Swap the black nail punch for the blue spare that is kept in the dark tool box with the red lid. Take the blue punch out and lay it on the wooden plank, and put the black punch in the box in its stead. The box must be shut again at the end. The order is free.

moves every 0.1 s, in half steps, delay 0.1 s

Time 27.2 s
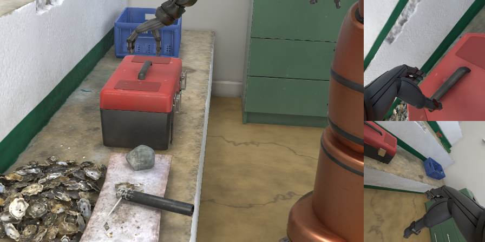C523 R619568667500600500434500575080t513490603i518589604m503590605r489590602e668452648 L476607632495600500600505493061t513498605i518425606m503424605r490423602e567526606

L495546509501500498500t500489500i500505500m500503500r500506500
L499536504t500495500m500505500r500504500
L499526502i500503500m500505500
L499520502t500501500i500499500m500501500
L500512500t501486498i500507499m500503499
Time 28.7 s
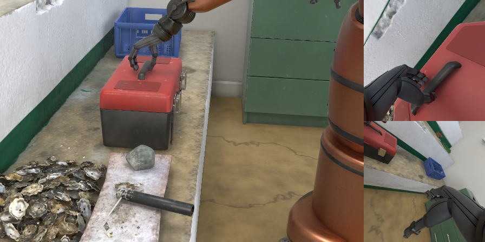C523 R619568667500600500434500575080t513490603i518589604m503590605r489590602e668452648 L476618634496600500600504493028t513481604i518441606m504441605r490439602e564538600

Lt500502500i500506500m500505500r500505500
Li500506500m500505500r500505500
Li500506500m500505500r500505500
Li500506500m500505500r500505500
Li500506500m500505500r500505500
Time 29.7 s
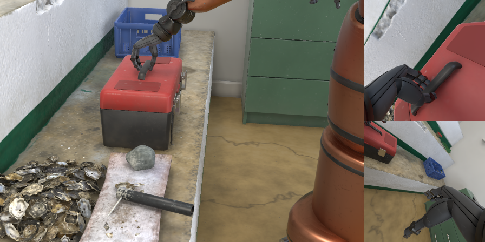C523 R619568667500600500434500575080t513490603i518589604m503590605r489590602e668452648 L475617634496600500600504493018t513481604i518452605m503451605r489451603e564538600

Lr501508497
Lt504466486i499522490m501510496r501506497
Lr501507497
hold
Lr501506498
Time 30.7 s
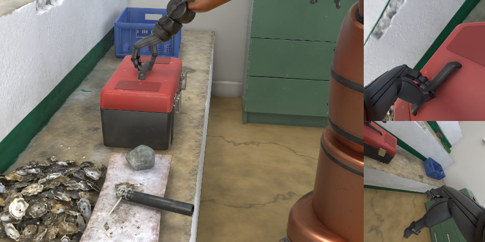C523 R619568667500600500434500575080t513490603i518589604m503590605r489590602e668452648 L475617634496600500600504493016t513480604i518452606m504451605r490451603e564538600

hold
hold
hold
hold
hold
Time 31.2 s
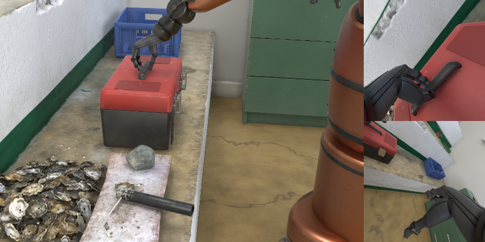C523 R619568667500600500434500575080t513490603i518589604m503590605r489590602e668452648 L475617634496600500600504493016t513480604i518452606m504451605r490451603e564538600

hold
hold
hold
hold
hold
hold
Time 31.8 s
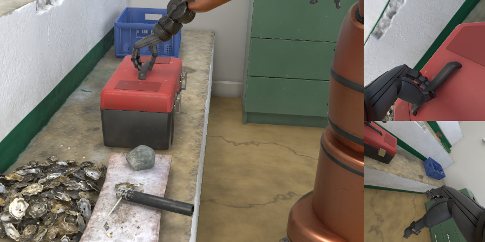C523 R619568667500600500434500575080t513490603i518589604m503590605r489590602e668452648 L475617634496600500600504493016t513480604i518452606m504452605r490451603e564538600

hold
L501492498
L501486498
L500480500
R502498499 L499476502i498523489
L499478502
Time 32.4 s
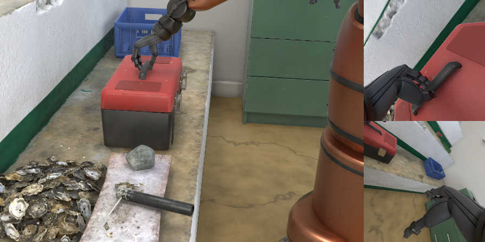C523 R619568667500600500434500575080t513490603i518589604m503590605r489590602e668452648 L476617633497600500600503493016t513480604i518452606m504451606r490453602e565536601

L499478504
Lt503475489i498513494m500507497
Li498514494m500505499
Lt502504504i500497502m499499503r499501502
Lt502503504m499500503
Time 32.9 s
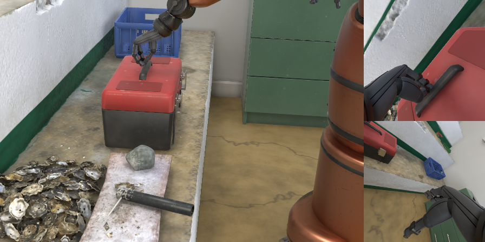C523 R620568667500600500434500575080t513490603i518589604m503590605r489590602e668452648 L476614634496600500600504493000t511465601i518462604m504459604r490457601e565534602

Lt502501503
Lt501497501
Lt501496500i500501500
Lt503485494i499509496m500504497
Lt502492497i499505498m500502498
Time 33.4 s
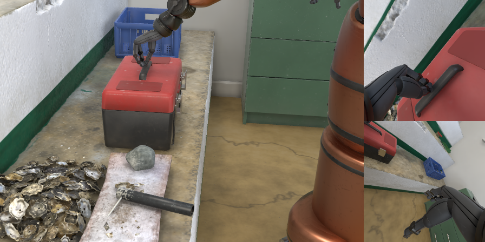C523 R620568667500600500434500575080t513490603i518589604m503590605r489590602e668452648 L476614634496600500600504493000t512465604i518459605m503459606r489458603e565534602

Lt501497499i499502499m500501499
hold
Li501500500
Li501500500
hold
Lt501498499i500499500
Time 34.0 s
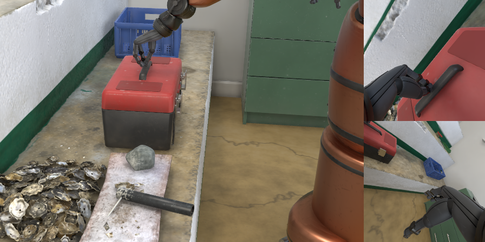C523 R620568667500600500434500575080t513490603i518589604m503590605r489590602e668452648 L476614634496600500600504493000t511466604i518460605m503459605r489458603e565534602

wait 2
Lt501496499
Lt501497499i500498500m501500500r500499500
Lt501505500i501490502m500492501r500492501
Lt501518501i501477503m499480501r500483501
Lt501524501i501472501m500476501r500475500
Lt501520500i500481500m500483500
Li499487497m501489499r500489499
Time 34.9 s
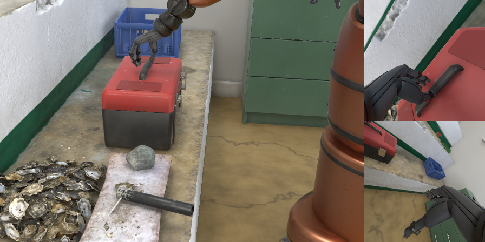C523 R620568667500600500434500575080t513490603i518589604m503590605r489590602e668452648 L476614634496600500600504493037t512486605i519437607m503437606r489435603e565534602

Lt500504499r500496499
Lt500501500i499497499
hold
Lr500499500
L501502498
L502512494504498499500
L502520492509498496500
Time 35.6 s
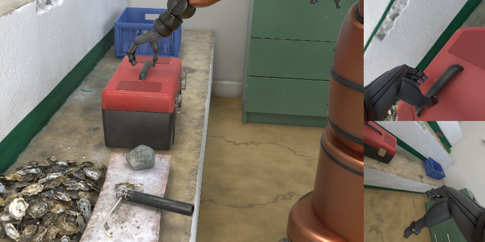C523 R620568667500600500434500575080t513490603i518589604m503590605r489590602e668452648 L476615634496600501600504493046t512490605i517432606m504432605r489431602e565534602

L502522492509498496500
L502518492507498498500
L504512495
L501502498
hold
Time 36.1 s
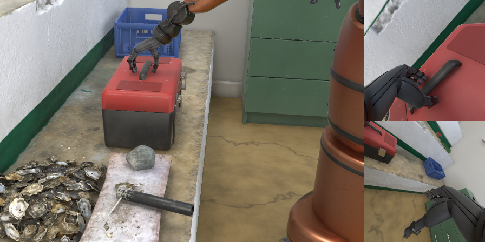C523 R620568667500600500434500575080t513490603i518589604m503590605r489590602e668452648 L476619632498600507600502495046t512490605i517432606m504432605r489431602e563535600

Lt500499500
hold
hold
hold
Lt500497500i500502500m500502500r500502500
Lt500495500i500505500m500505500r500505500
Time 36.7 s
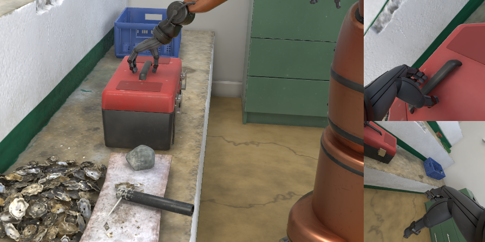C523 R620568667500600500434500575080t513490603i518589604m503590605r489590602e668452648 L476619632499600507600502495045t513490605i517432606m504432605r489431602e563535600

hold
L500502500502500501500t500495500i500505500m500505500r500505500
Lt500495500i500506500m500505500r500505500
Li500506500m500505500r500505500
Lt500495500i500506500m500505500r500505500
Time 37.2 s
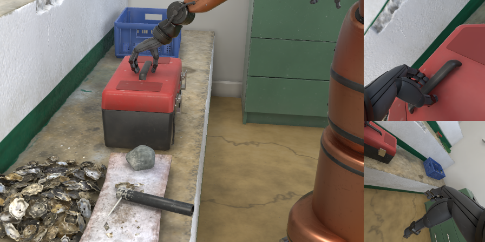C523 R620568667500600500434500575080t513490603i518589604m503590605r489590602e668452648 L476619632499600507600502495034t512487605i517441606m504440605r489439602e563535600

Lt500495500i500506500m500505500r500505500
Lt500494500i500506500m500505500r500505500
Lt500494500i500506500m500505500r500505500
Lt500493500i500506500m500505500r500505500
Lt500492499i500507499m500505500r500505500
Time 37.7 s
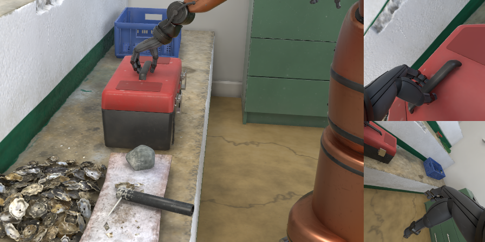C523 R620568667500600500434500575080t513490603i518589604m503590605r489590602e668452648 L476619632499600507600502495022t512482605i517448606m504447605r489446602e563535600

Lt500492499i500501499m500505500r500506500
Lt500493499m500505500r500506500
Lt501495499i500504499m500501500r500502499
Lt502482495i500512496m500503498r501504498
Lt503471489i499519493m500506496r501506497
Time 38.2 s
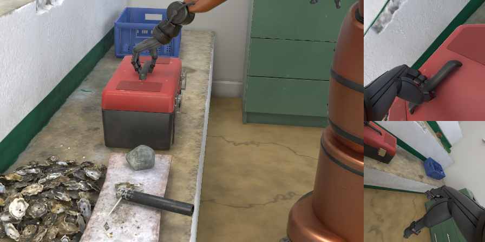C523 R620568667500600500434500575080t513490603i518589604m503590605r489590602e668452648 L476619632498600507600502495016t512479605i518450606m504450605r489449603e563535600

Lt504466485i499521491m500509496
Lm500508496
Lm500509496
Li501521490
hold
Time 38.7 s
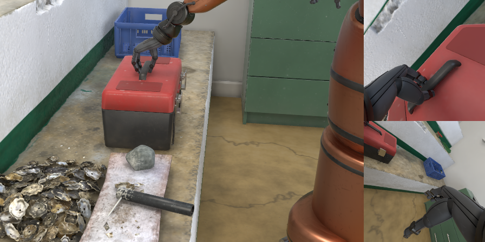C523 R620568667500600500434500575080t513490603i518589604m503590605r489590602e668452648 L476619632499600508600501495013t512476604i516451605m503451605r489450603e563535600

hold
hold
hold
hold
hold
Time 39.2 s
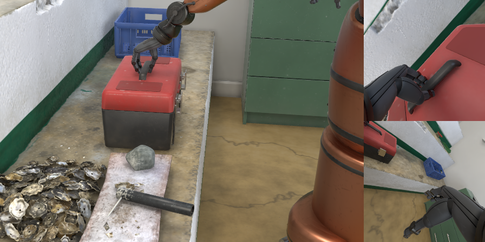C523 R620568667500600500434500575080t513490603i518589604m503590605r489590602e668452648 L476619632499600508600501495012t512476604i516451605m503451605r489450603e563535600

hold
hold
hold
hold
hold
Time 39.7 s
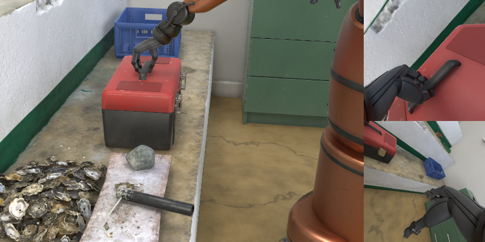C523 R620568667500600500434500575080t513490603i518589604m503590605r489590602e668452648 L476619632499600508600502495012t512476604i516451605m503451605r489450603e563535600

hold
hold
hold
hold
hold
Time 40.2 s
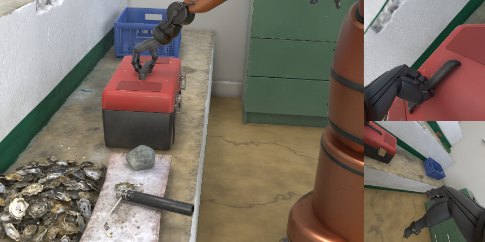C523 R620568667500600500434500575080t513490603i518589604m503590605r489590602e668452648 L476619632499600507600502495012t512476604i516451605m503451605r489450603e563535600

hold
hold
L501496498
L501492498t503469486r501507497
L500488500
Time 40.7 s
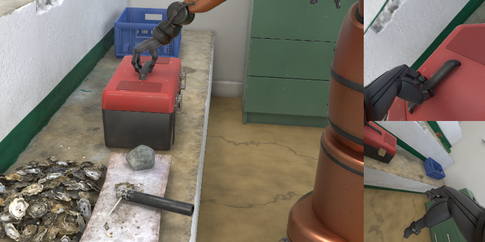C523 R619568667500600500434500575080t513490603i518589604m503590605r489590602e668452648 L476619632499600507600501495012t512476604i516451606m503451605r489450603e563534601

L500484500
L499480502
L499478502
L499476504
hold
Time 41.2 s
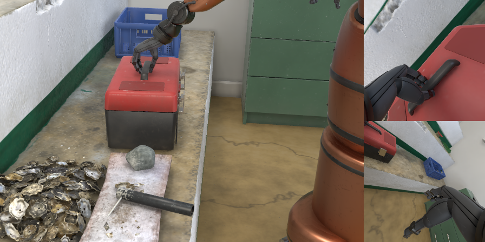C523 R619568667500600500434500575080t513490603i518589604m503590605r489590602e668452648 L477618632499600507600501495013t513477604i516451606m503452605r489450602e563532601

L497480503
hold
hold
L500482500
L502480499500502500500
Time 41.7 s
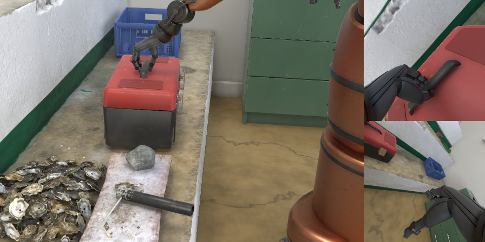C523 R619568667500600500434500575080t513490603i518589604m503590605r489590602e668452648 L476618632499600507600502495013t512477604i516451606m503452605r489450602e563532601

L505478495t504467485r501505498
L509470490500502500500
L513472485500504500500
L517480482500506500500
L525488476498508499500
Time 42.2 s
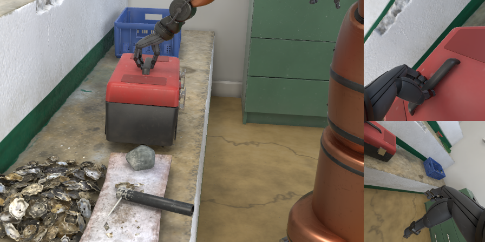C523 R619568667500600500434500575080t513490603i518589604m503590605r489590602e668452648 L479615629499600507600502492012t513477604i516451606m503452604r490452602e562522602

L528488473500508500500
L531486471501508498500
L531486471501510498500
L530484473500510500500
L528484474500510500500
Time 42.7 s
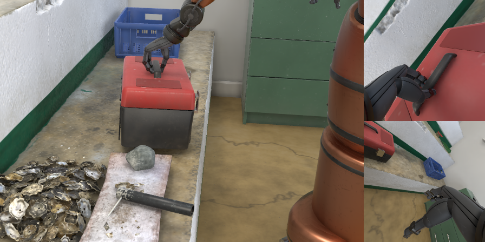C523 R619568667500600500434500575080t513490603i518589604m503590605r489590602e668452648 L487615621500600506599501484012t517476604i516450606m503453604r490454601e554508593

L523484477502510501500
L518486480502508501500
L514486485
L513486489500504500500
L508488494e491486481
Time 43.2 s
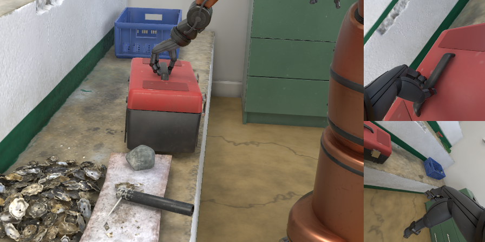C523 R619568667500600500434500575080t513490603i518589604m503590605r489590602e668452648 L492615616500600507597501478012t517476604i516449606m503453604r490454601e549503586

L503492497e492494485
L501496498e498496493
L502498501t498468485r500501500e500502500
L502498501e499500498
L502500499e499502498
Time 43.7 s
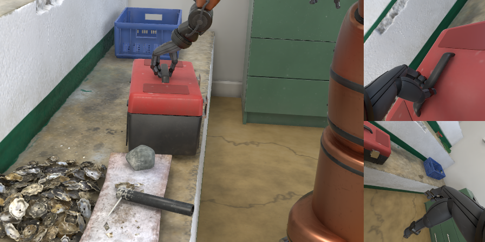C523 R619568667500600500434500575080t513490603i518589604m503590605r489590602e668452648 L492617615500600507597501478012t517476604i516449606m503453605r490453601e548505584

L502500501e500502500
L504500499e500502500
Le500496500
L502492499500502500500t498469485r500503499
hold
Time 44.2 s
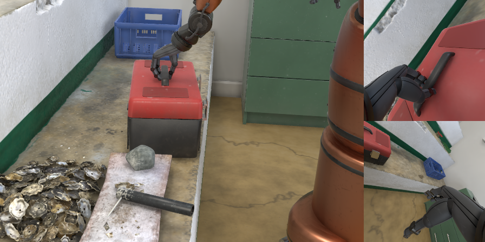C523 R619568667500600500434500575080t513490603i518589604m503590605r489590602e668452648 L492618616500600507597501477012t517475604i516449606m503453605r490453602e548506584

hold
L504502499t498477491i501518493m501506497r500502499
Lt499492498i501506498m500502499r500501500
Lt500501500i500499500m500499500r500499500
Lt499503500i499497500m500497500r500496500
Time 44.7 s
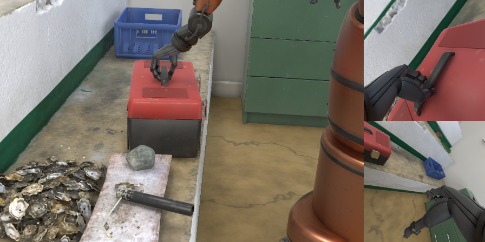C523 R619568667500600500434500575080t513490603i518589604m503590605r489590602e668452648 L492619615500600507597502477014t517476604i516447606m503452605r490453602e547507584

Lt499505500i499496500m500495500r500496500
Lt497515500i500485499m500482500r500480500
Lt497511500i501485498m500482499r500483500
Lt497507500i502488498m501485499r500488500
Lt498501500i502498500m501496500r500496500
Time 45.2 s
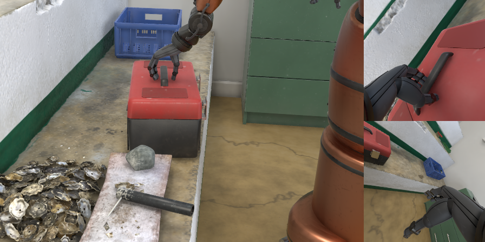C523 R620568667500600500434500575080t513490603i518589604m503590605r489590602e668452648 L492619616500600507597502477043t514488604i517431605m503433605r489435602e547507584

Li501502501m500501501
L500500500500498500500t499499500i500503501
L498498506500490500500i500502500
L497494512500482500500t499499500
L496494515500476500500
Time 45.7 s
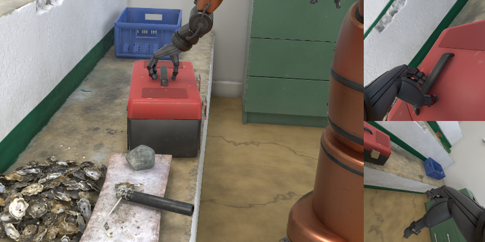C523 R619568667500600500434500575080t513490603i518589604m503590605r489590602e668452648 L492618617500600507599501484041t513488605i518434605m503434605r489434602e550507588

L497498518498474499500
L495502517498478501500
L496502515499484502500
L498500508
hold
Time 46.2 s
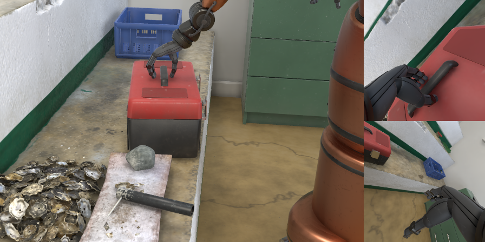C523 R620568667500600500434500575080t513490603i518589604m503590605r489590602e668452648 L491619621499600507600501501041t513487605i518434605m503434605r489434602e562513603

hold
hold
L500500500500498500500
Lt500495500i500505500m500506500r500505500
hold
Lt500495500i500505500r500505500
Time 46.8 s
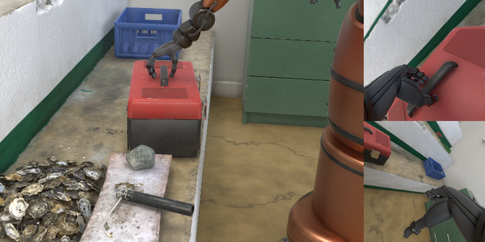C523 R620568667500600500434500575080t513490603i518589604m503590605r489590602e668452648 L491619621499600507600501502036t513485605i518436605m503437606r489436602e563514604

Lt500496500i500505500m500506500r500505500
Lt500496500i500505500m500506500r500505500
Lt500496500i500505500m500506500r500505500
Lt500495500i500505500m500506500r500506500
Lt500498500i500505500m500506500r500506500
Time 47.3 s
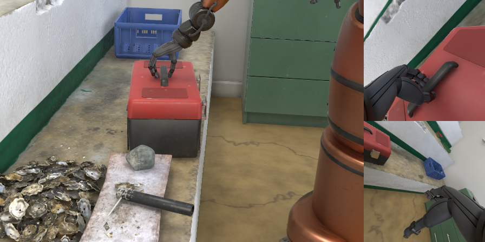C523 R620568667500600500434500575080t513490603i518589604m503590605r489590602e668452648 L491619621499600507600501502023t513480605i518444605m503445606r489443602e563514604

Lt500501500i500505500m500506500r500506500
Lt500501500i500505500m500506500r500506500
Li500506500m500501500r500506500
L502500501t500497500i500503500m500502499r500502500
Lt501484496i500506497m501504497r500503499
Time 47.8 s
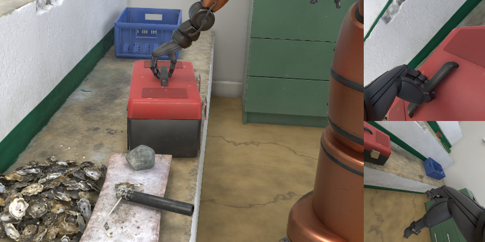C523 R620568667500600500434500575080t513490603i518589604m503590605r489590602e668452648 L491619621498600507600502502018t513481605i518450606m503451606r489451603e563514604

Lt503472490i499512494m501509496r501505498
L502498501t504465484i499518491m501511494r501507497
L500490500t504467485m500511495
L500482500i499518492r501507497
L500476500t503469486
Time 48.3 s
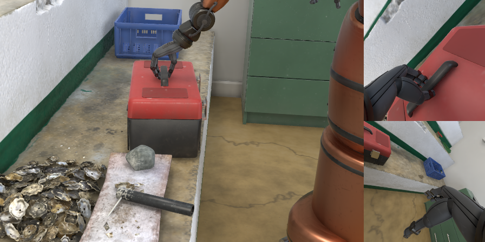C523 R619568667500600500434500575080t513490603i518589604m503590605r489590602e668452648 L491619621499600507600501501012t513476604i518450605m503452605r489451603e563513603

L498470499
L496466499501502502500
L499468498499506502500t503467485
L502464492500508500500
L504470493500510500500
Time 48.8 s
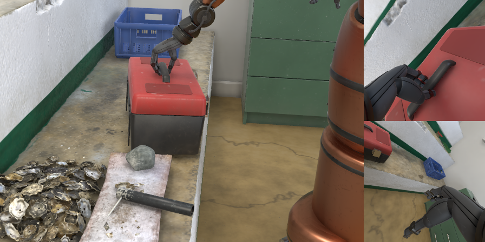C523 R619568667500600500434500575080t513490603i518589604m503590605r489590602e668452648 L491615621499600506600501499013t515477605i518450605m502453605r490453602e560507600

L502478494500512500500
L505488495500514500500
L502484494502514501500
L504484493502512501500
L504484493500512500500
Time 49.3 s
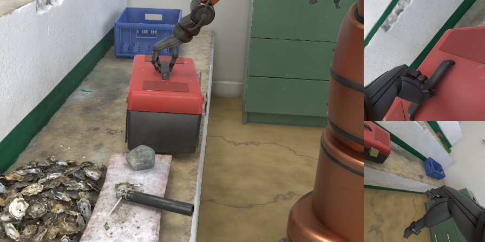C523 R619568667500600500434500575080t513490603i518589604m503590605r489590602e668452648 L491613619499600507599502487013t515477605i518450605m502453605r490453602e553503591

L504486493500512500500
L504486493500512500500
L504486495501510498500
L503484497500506500500
hold
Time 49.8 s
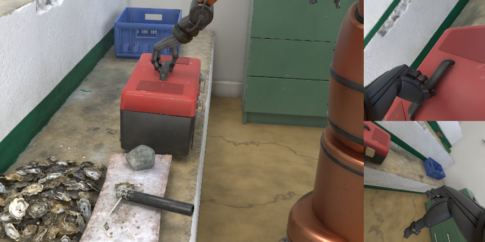C523 R619568667500600500434500575080t513490603i518589604m503590605r489590602e668452648 L492613617500600507597501477013t515477605i518450605m502453605r490453602e549501585

hold
hold
hold
hold
hold
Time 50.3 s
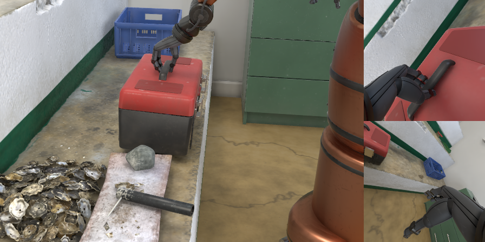C523 R619568667500600500434500575080t513490603i518589604m503590605r489590602e668452648 L492613617500600507597501477013t515477605i518450605m502454605r490453602e549501585

hold
L501486496500504500500
L501488496500508500500
L503488497500508500500
L505490497502508501500
